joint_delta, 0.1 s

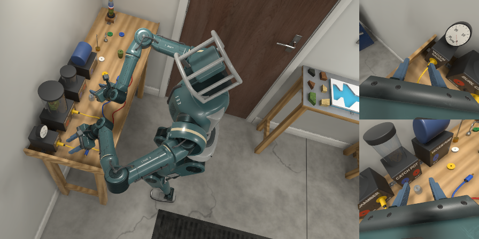R joints 100 3 -120 94 -127 91 129, 539 -50 969, 69 -41 -60, -51 -86 0, 50. L joints 93 49 -112 114 -147 83 109, 540 289 967, 66 41 -63, 53 -85 1, 50. Torso joints 417. Base. Camera 161 788 2318, -5 -51 -86, -96 -21 18

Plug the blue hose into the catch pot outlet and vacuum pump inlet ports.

R492532511508549581567500 L480449529472548625588500 B500500500
